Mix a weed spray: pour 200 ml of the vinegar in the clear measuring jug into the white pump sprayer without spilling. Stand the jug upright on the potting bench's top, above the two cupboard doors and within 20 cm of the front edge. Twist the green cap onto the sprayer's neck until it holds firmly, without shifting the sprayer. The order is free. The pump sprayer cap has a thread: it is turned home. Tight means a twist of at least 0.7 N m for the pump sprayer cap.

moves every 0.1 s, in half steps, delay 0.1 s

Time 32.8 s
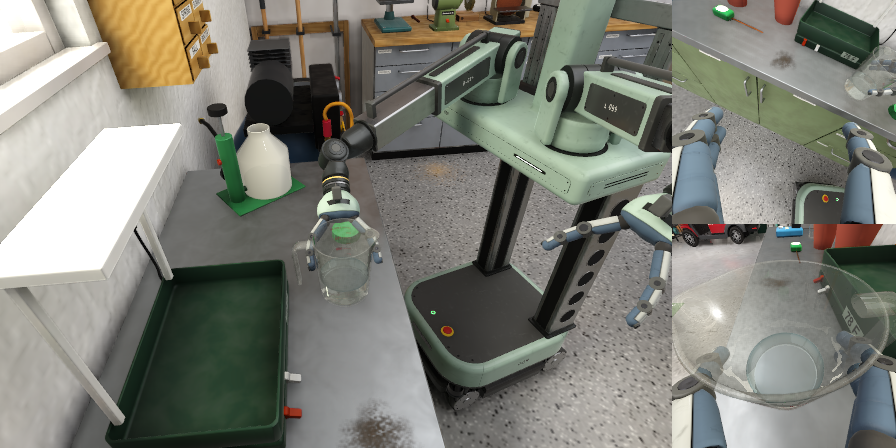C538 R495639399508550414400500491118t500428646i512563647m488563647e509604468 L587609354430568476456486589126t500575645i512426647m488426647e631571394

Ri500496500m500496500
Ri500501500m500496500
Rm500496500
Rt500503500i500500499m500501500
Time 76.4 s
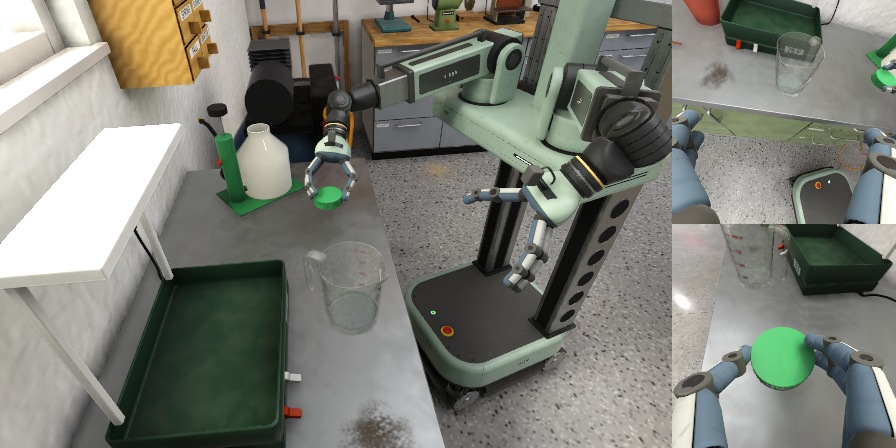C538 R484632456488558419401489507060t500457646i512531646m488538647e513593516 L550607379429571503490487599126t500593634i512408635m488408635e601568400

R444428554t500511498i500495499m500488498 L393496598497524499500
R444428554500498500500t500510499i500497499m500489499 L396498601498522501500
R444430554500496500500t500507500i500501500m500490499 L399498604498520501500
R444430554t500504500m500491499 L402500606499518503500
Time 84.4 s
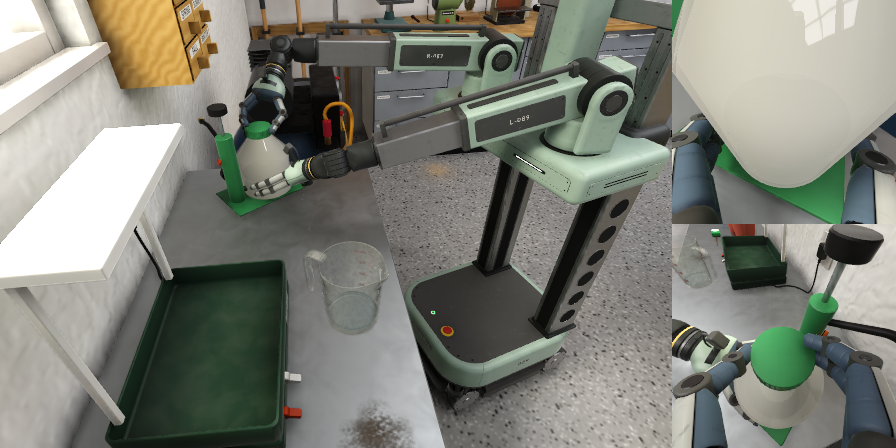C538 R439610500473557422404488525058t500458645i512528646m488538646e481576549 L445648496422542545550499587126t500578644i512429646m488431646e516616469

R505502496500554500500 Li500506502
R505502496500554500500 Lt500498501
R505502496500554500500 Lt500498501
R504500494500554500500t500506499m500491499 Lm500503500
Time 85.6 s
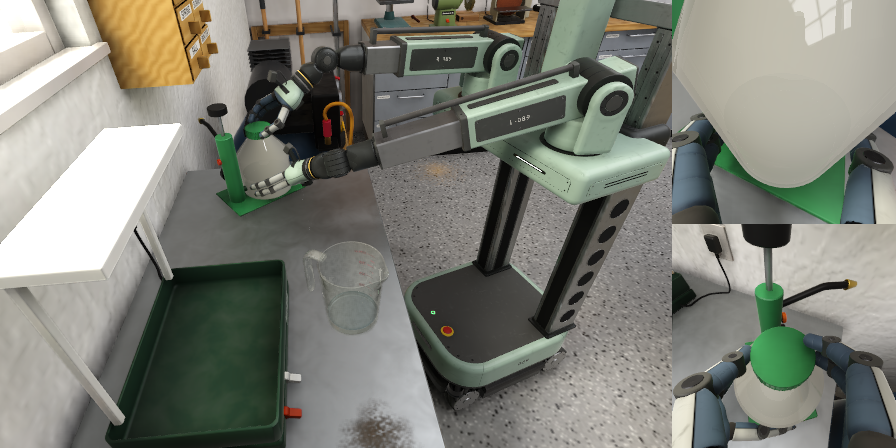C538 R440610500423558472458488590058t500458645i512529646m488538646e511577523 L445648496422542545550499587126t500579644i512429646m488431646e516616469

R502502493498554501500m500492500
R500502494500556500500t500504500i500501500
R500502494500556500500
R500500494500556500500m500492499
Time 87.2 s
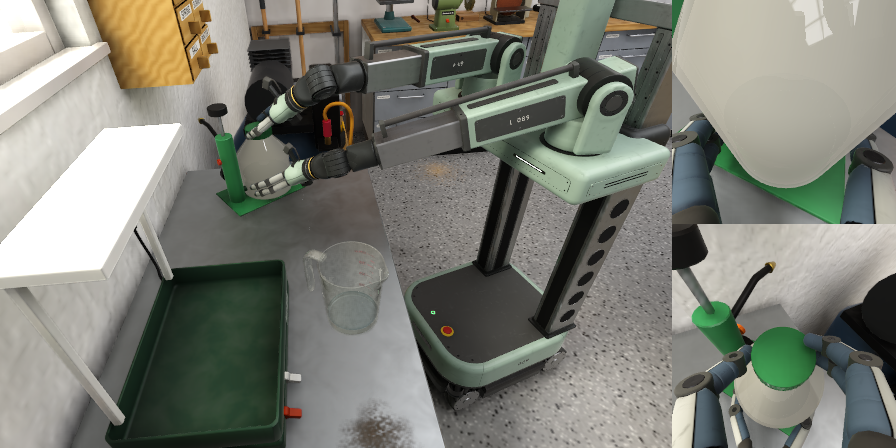C538 R440610499426557536536488593058t500458646i512530646m488539647e506577491 L444648496422542545550499587126t500579644i512429645m488431646e516616469

Rt500501500m500496500 Lt500492503i500509503m500506502
Rt500499500m500501500 Lt500485505i500515504m500512503
Rt500498500i500502500m500502500 Lt500477507i500521505m500518504
Rt500496500i500505500m500504500 Lt500478506i500523504m500519503
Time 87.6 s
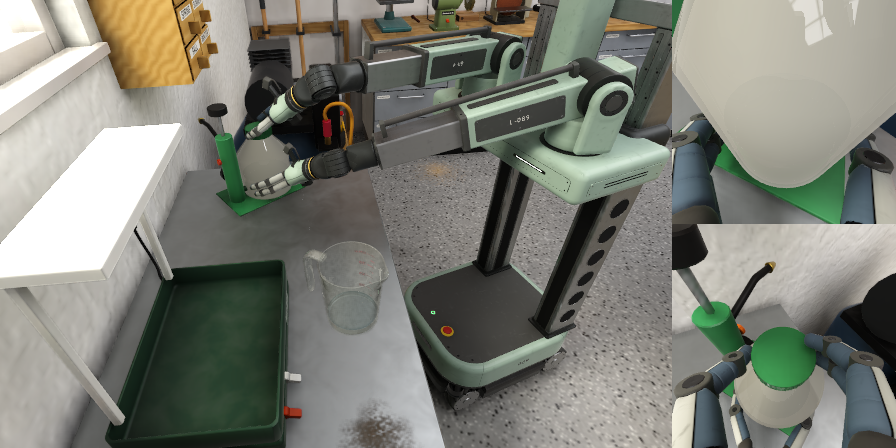C538 R440610499426558536536488593060t500458645i512530646m488540647e506577491 L445648496422542545550499587126t500577645i512429646m488432646e517616469

Rt500491500i500516500m500509500 Lt500477506i500524504m500520503
R500500500t500494500i500519500 Lt500478506
Rt500498500m500504500
Rt500501500i500506500
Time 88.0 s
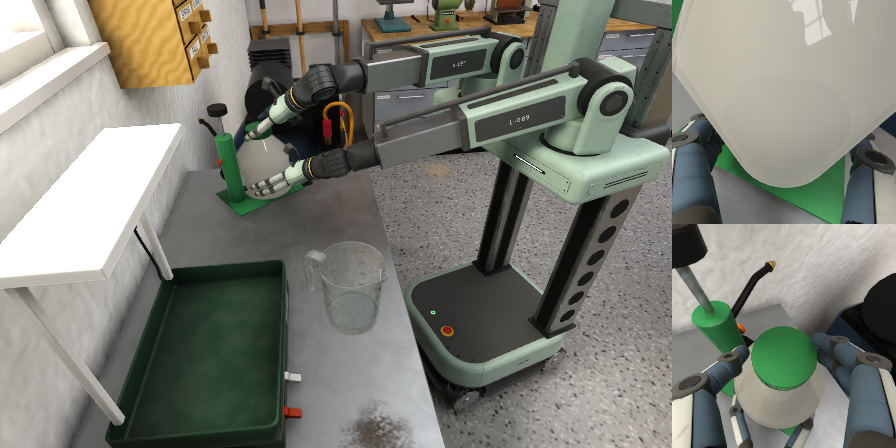C538 R440611499427558536536488593078t500451646i512545646m488548647e506577491 L445648496421542545550499587126t500576645i512430646m488433646e517616470

R502500499495496504500
R504504501489492506500i500499500m500499500
R507508502484482507500i500499500
R508508504481474506500
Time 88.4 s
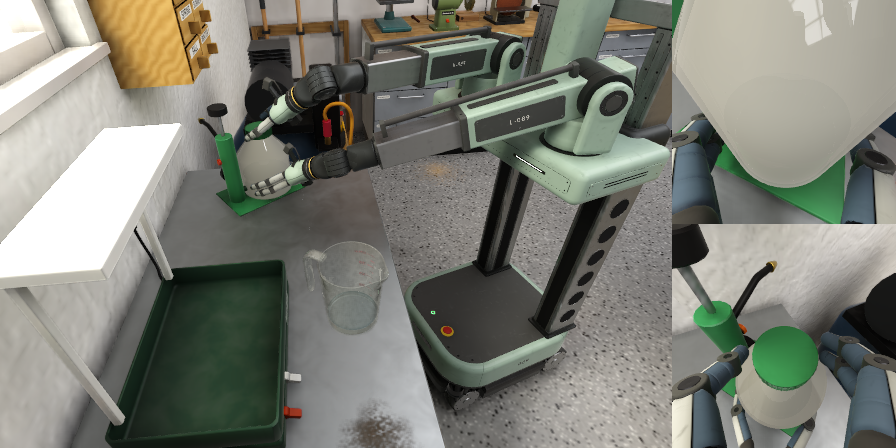C538 R440611499425557533534491594078t500452646i512548646m488548647e508577493 L445648496421542545550499587126t500576645i512430646m488433646e517616470

R506506504485464505500
R504502505490456501500 L501500502
R502500506496452501500
R502498506498450501500
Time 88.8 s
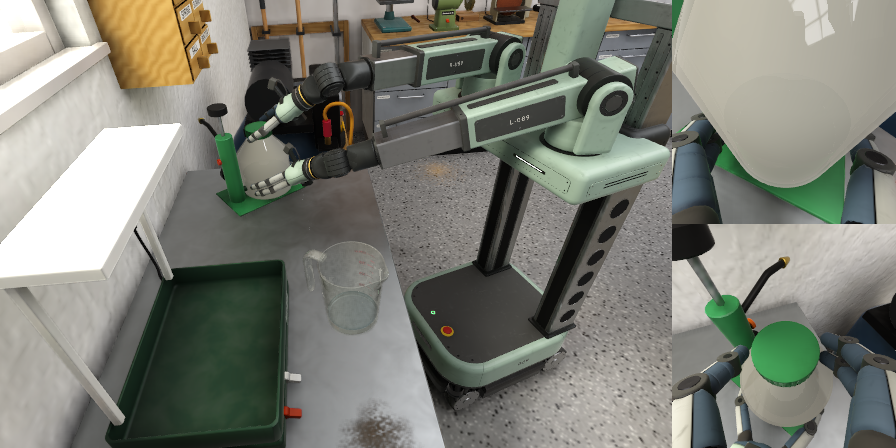C538 R441613499420558516519499598078t500452646i512548646m488547647e511578502 L445648496421542545550499587126t500576645i512430646m488433646e517616470

R501498508498450501500
R501498508500450500500
R501496508500448500500 Lt500479506m500520503
R500496506500448500500
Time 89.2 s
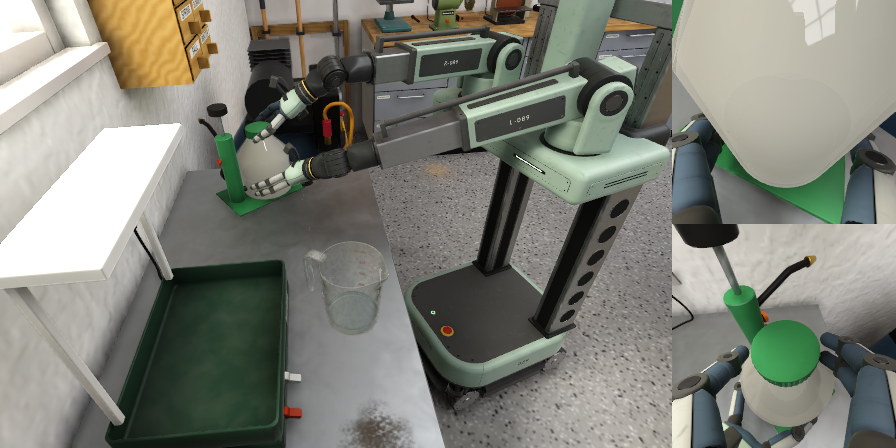C538 R441613500419558494492500600078t500452646i512548646m488547647e513578513 L445648496421542545550499587126t500576645i512430646m488433646e517616469

R498496507500448500500
R498496507499448503500
R498498507499448503500
R497498505498448501500
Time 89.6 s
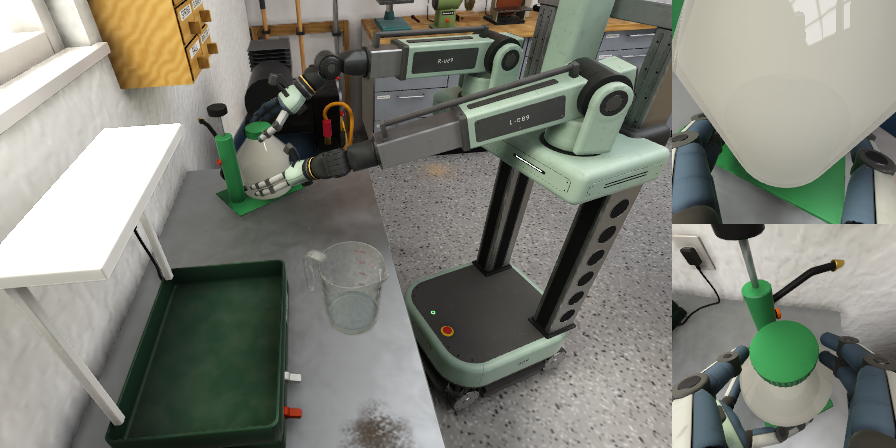C538 R441613500424558472465500594078t500452646i512548646m488547647e511578525 L445648496421542545550499587126t500577644i512430646m488433646e517616469

R497498505500450500500
R497496503500450500500
R497496503501454502500
R499496503499462503500
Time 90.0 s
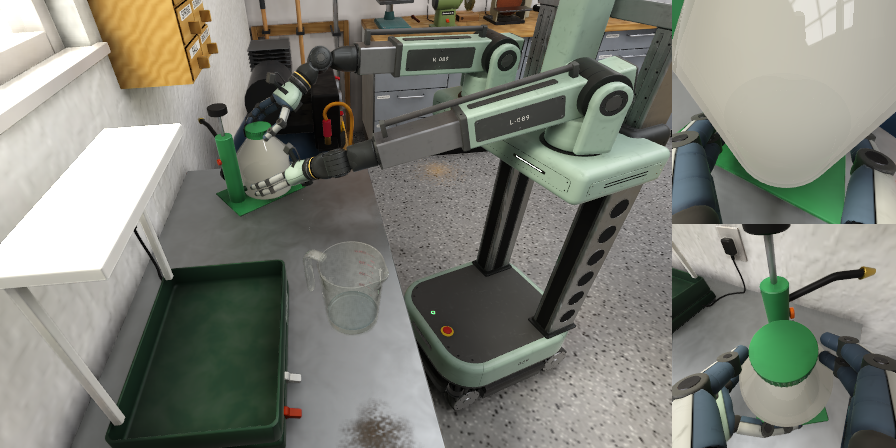C538 R440613501434558452442500581078t500452646i512548646m488547647e505578534 L445648496421542545550499587126t500577644i512430646m488433646e517616469

R499496503499474503500
R500496500500484500500
R500498500
hold
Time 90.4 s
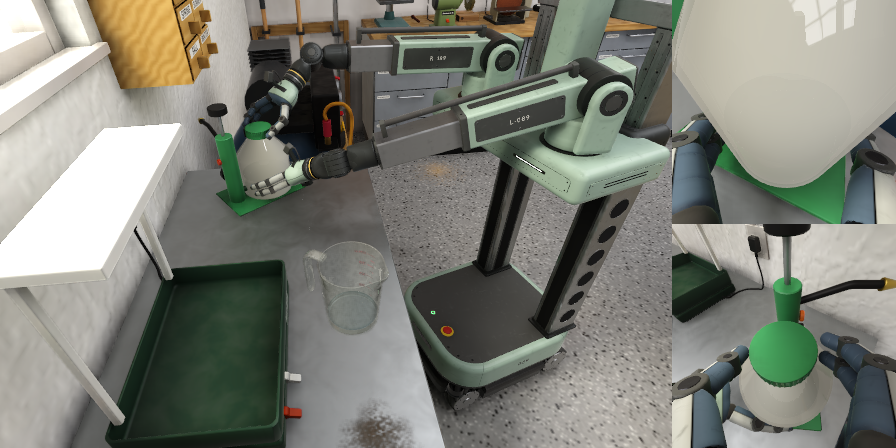C538 R440612501443557441428500569078t500452646i512548646m488547647e500578540 L445648496421542545549499587126t500577644i512430646m488433646e517616469

R500498500500500500500
hold
Ri500498500m500499500
Rt500504500i500495500m500495500
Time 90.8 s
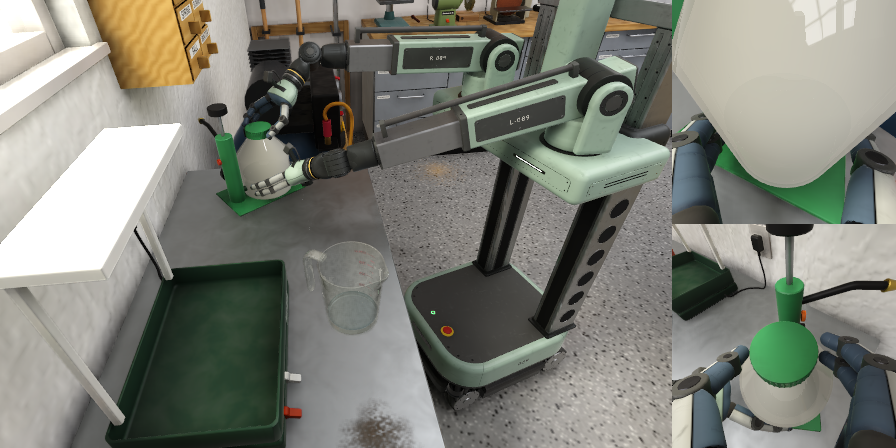C538 R440612501443557441428500569078t500452646i512548646m488547647e500578540 L445648496421542545549499587126t500577644i512430646m488433646e517616469

Ri500495500
Ri500495500m500495500 Lt500480506i500524504m500520503
Rt500503500i500495500m500495500
Rt500504500i500495500m500495500
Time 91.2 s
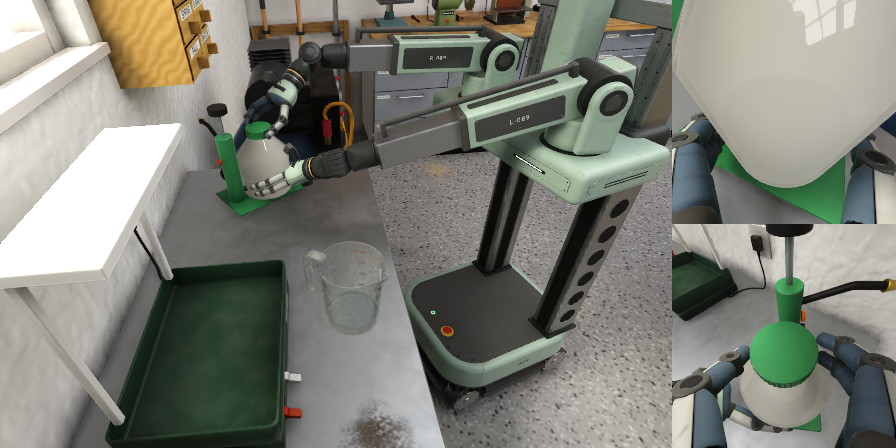C538 R440612501443557441428500569070t500455646i512543646m488543647e500578540 L445648496421542545549499587126t500577644i512430646m488433646e517616469

Rt500504500i500495500m500495500
Rt500500499i500500501m500501500
Rt500511499i500491499m500491499
Rt500523495i500482497m500482497
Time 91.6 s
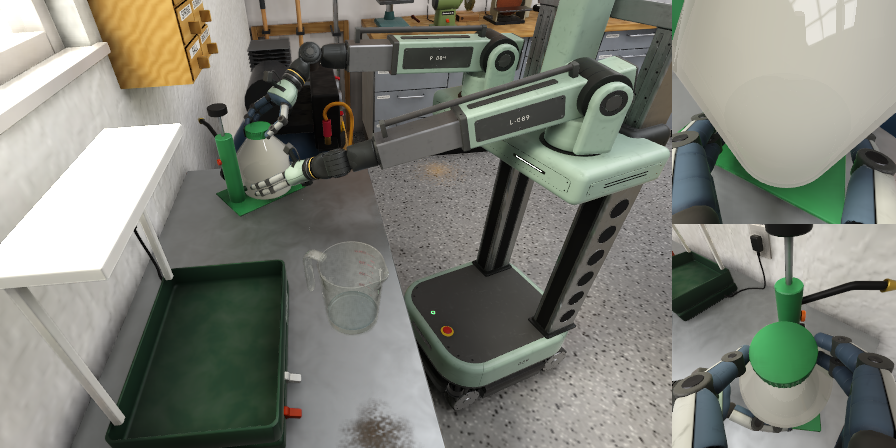C538 R440612501443557441428500569066t500457646i512541647m488541647e500578540 L444648496421542545549499587126t500577644i512430646m488433646e517616469

Rt500531493i500476495m500475495
R502498499500506500500
R504498499500516500500t500531492i500474495m500474495
R504498499500528500500
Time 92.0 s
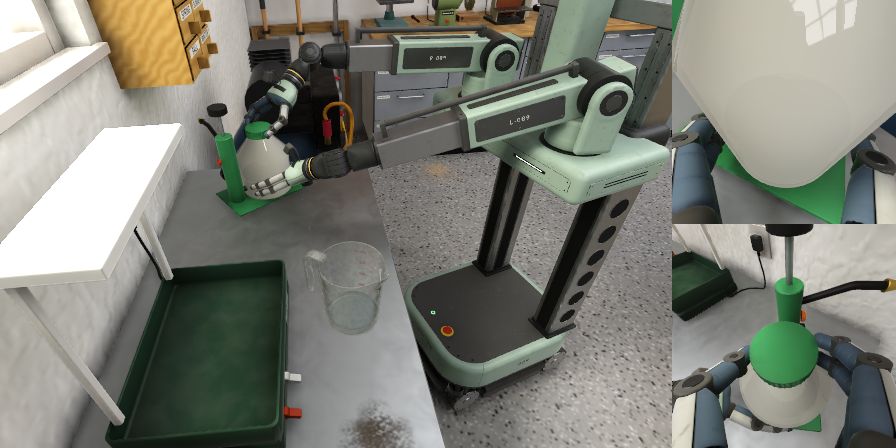C538 R440612500443557441428500569062t500460645i512539646m488540646e500578540 L444648496421542545549499587126t500577644i512430646m488433646e517616469

R505500496500538500500
R505500496500546500500
R504500494500550500500
R504500494500552500500
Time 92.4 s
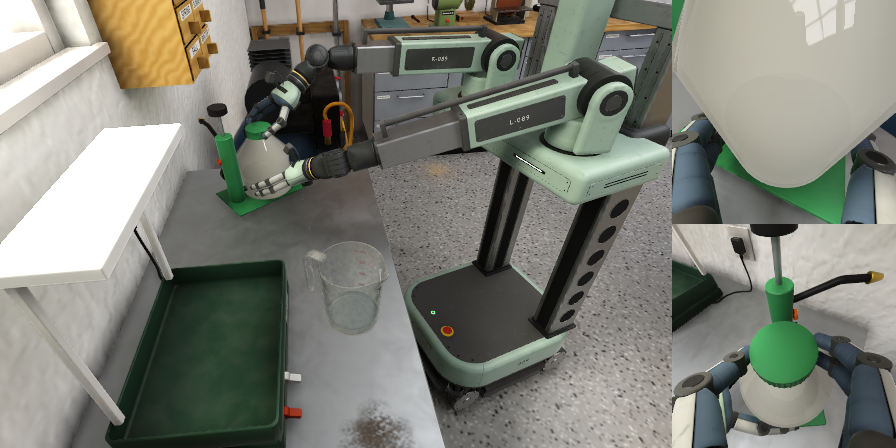C538 R440613500432558454444500583062t500460645i512539646m488539646e507578532 L445648496421542545549499587126t500577644i512430646m488433646e517616469

R504500494500552500500
R504500492500552500500 Lt500481506m500521503
R504500492500552500500
R504500492500552500500
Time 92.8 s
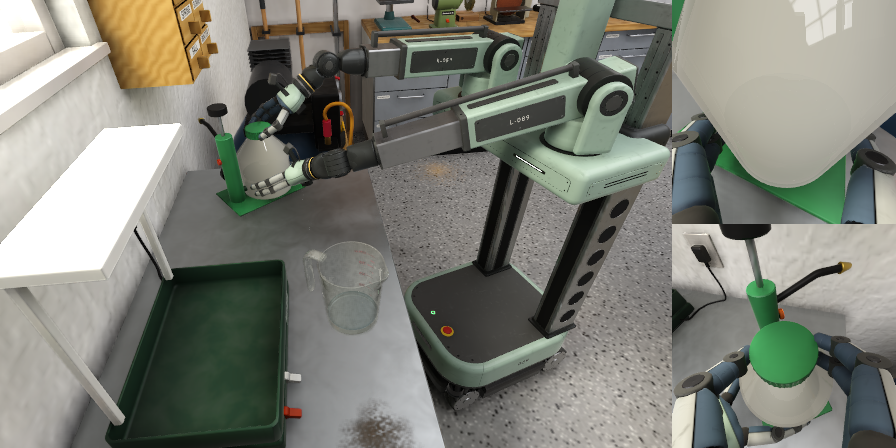C538 R440613500424558472465500594062t500460645i512539646m488539646e511578525 L445648496421542545549499587126t500577644i512430646m488433646e517616469

R504500492501552502500
R504500492501552502500 L501500504
R502500493501552502500
R501500491498552501500
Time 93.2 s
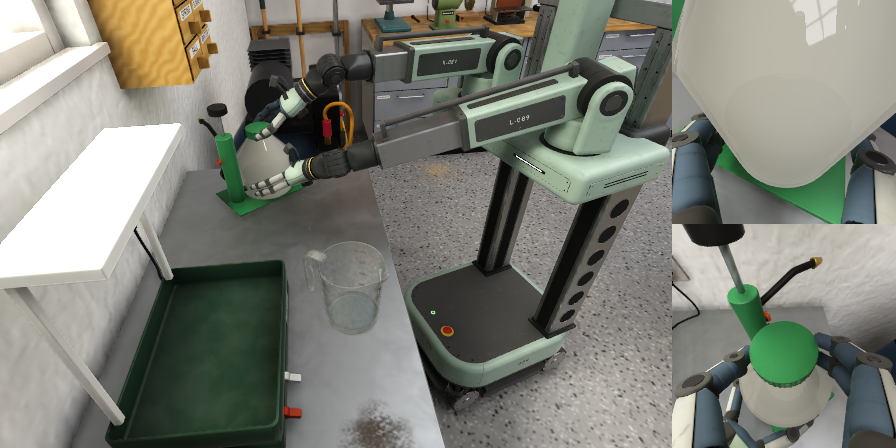C538 R441613500418558496495499600062t500460645i512539647m488540646e513579511 L444648496421542545549499587126t500577644i512430646m488433646e517616469

R502500493498552501500
R502500493500548500500
R500500494500540500500
R501500496500530500500
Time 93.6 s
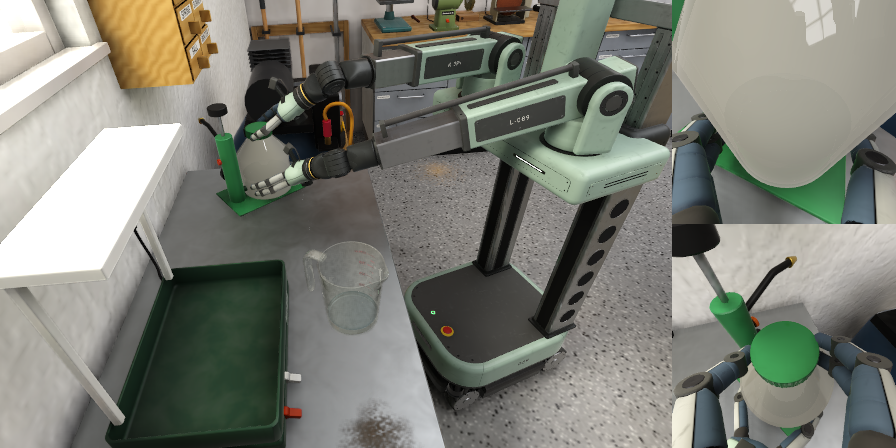C538 R441613499420557517520499598062t500461645i512540647m488541647e511579500 L445648496422542545550500587126t500577644i512430646m488433646e517616469

hold
Rt500528494i500472494m500472494
hold
hold
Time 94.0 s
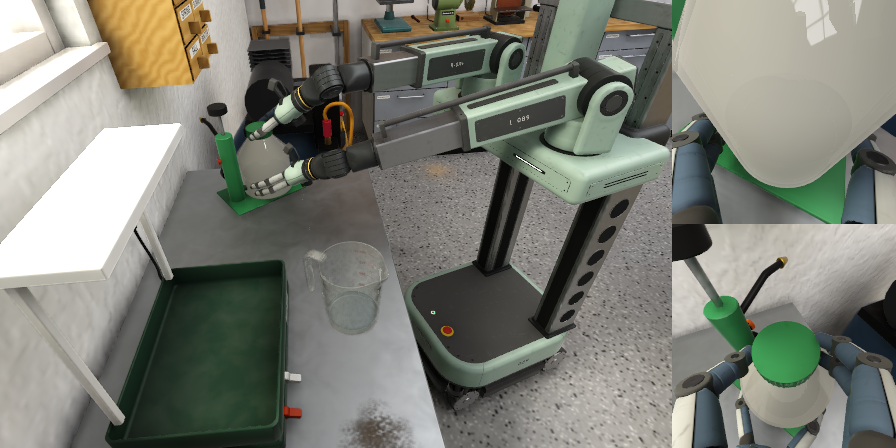C538 R441613499421557523528499596062t500462644i512541647m488541647e510579498 L445648496422542547551500586126t500578644i512431646m488434647e516616469

hold
hold
R500500494498510501500t500532491i500467491m500467492 Lt500481506m500519503
R500500494498514501500t500533491
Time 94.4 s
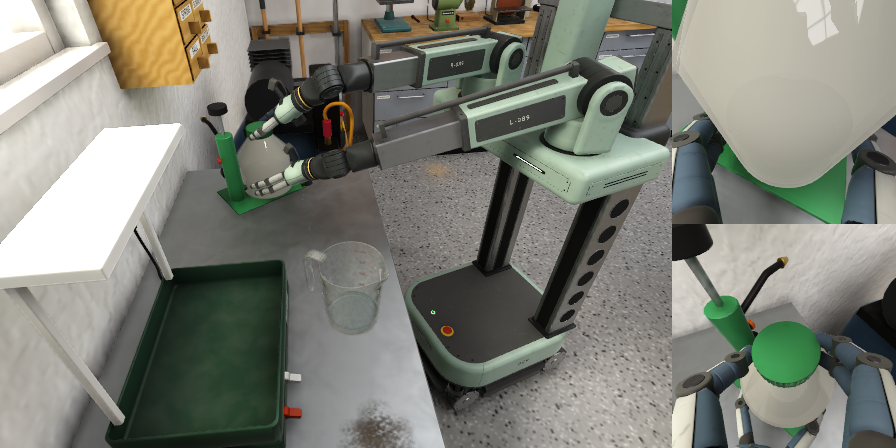C538 R441613500421557523528499596062t500462644i512541647m488542647e510579498 L445648497422542547552500586126t500578644i512431646m488434647e516616469

R499500492498518501500i500466491
R499500492497520499500m500466492 L502500499500494500500
R499500490497520499500
R499500490497518499500
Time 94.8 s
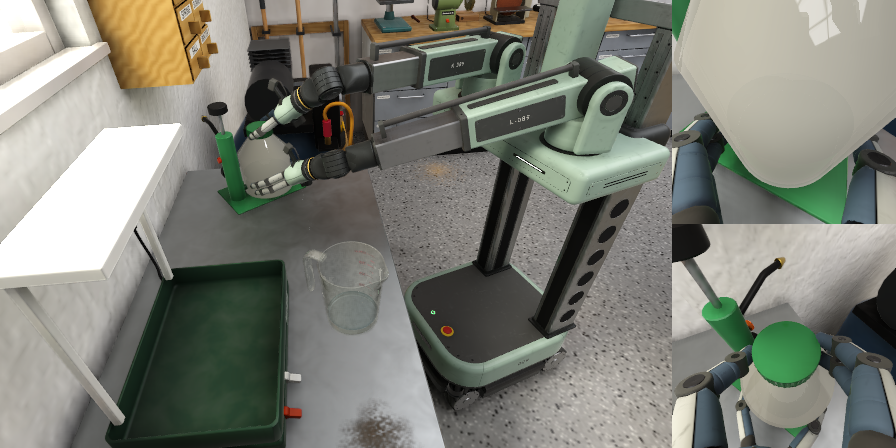C538 R441613500423557528534499594062t500462644i512541647m488542647e509579495 L445648497423542547552500585126t500579643i512432647m488435647e516616469

hold
hold
R498500494498508501500
hold
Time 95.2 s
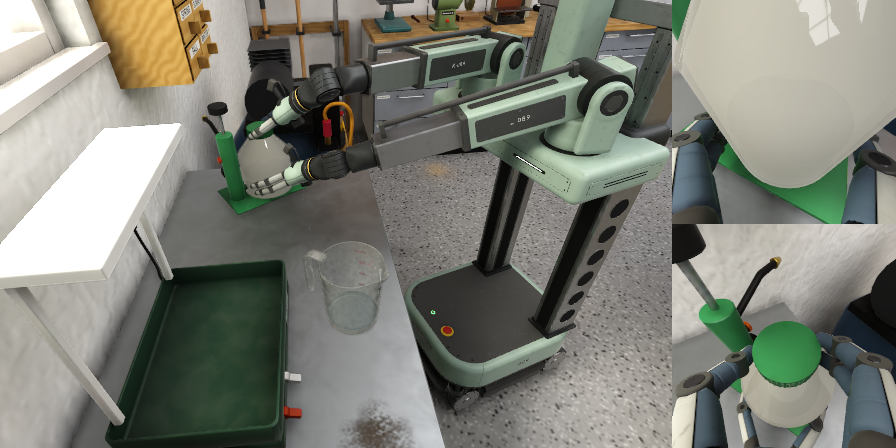C538 R441613500424557531537499593062t500463644i512541647m488542647e508579494 L445648496423542548552500585126t500579643i512433647m488435647e516616468

Lt500479507i500520503m500517502
R498500492
Rt500525494i500473494m500473494
R499498496500504500500t500509499i500491499m500491499 L501500502500490500500
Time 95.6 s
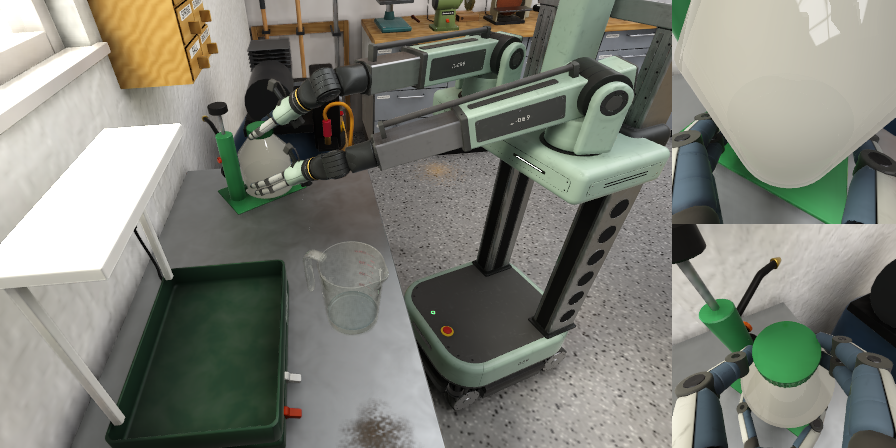C538 R441613500424557531537499593062t500463644i512541647m488542647e508579494 L445648496423542548553500585126t500579643i512433647m488435647e516616468

R502498499500500500500t500499500i500501500m500501500 L501500502500488500500
Rt500496500i500503500m500503500 L501500502500486500500
R502496499t500494500i500504500m500504500 L503498501500484500500
R510488497t500483500i500511499m500511499
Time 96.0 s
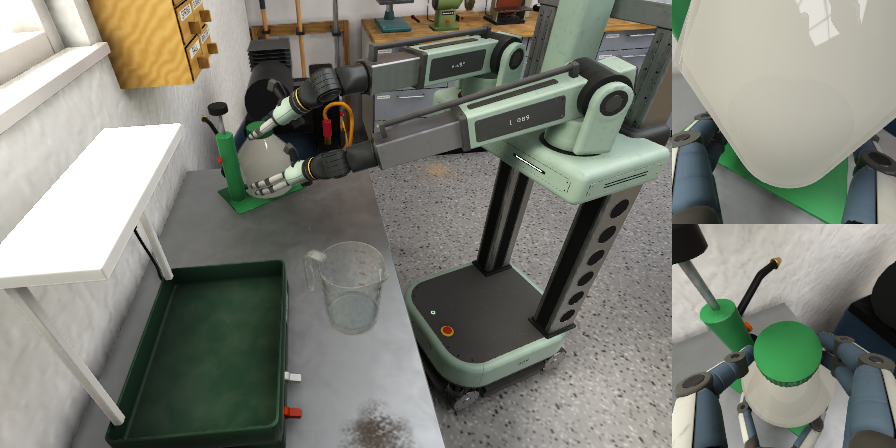C538 R441613500424557530536499593067t500461644i512545647m488546647e509579494 L445648497422542546550500586126t500580643i512433647m488436647e517616470

R518480492t500486501i500512499 L502498499500488500500
R532470488t500490501i500506499m500504499 L500498500
R541462484t500498501i500500499
R552452479i500497500 Lt500479507i500519503m500515502
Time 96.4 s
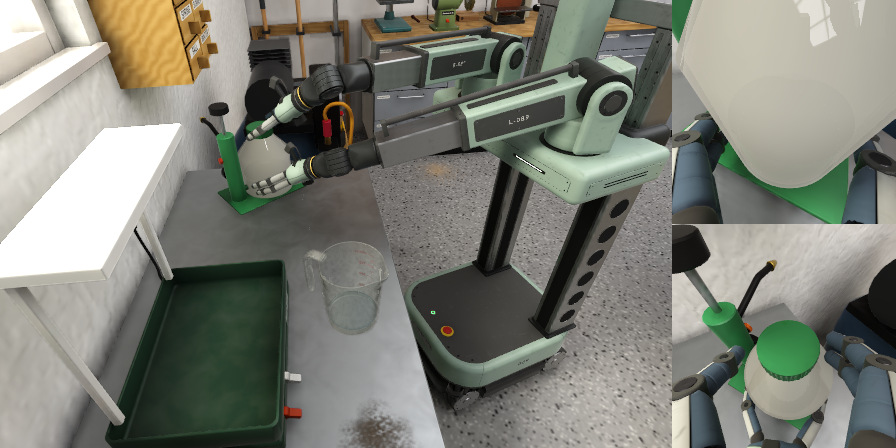C538 R444610498424557531537499593091t500446645i512555647m488554647e512576493 L445648497420542543547500588126t500580643i512433647m488436647e518616471

R560444476 L501498497500494500500
R563440475
R563440475
R556446478
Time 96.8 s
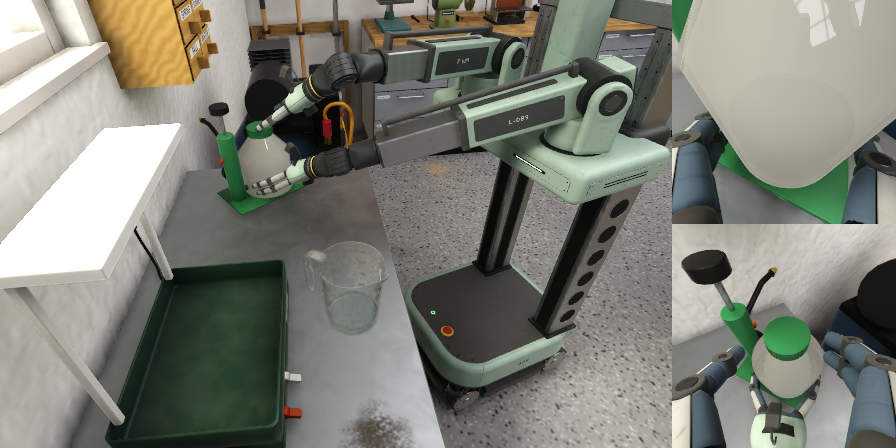C538 R453601495424557531537499593088t500447646i512552647m488552646e520569490 L445648497420542542547500588126t500580643i512433647m488436647e518616472

R549454478
R539464483
R529472486
R516482493 L500498500
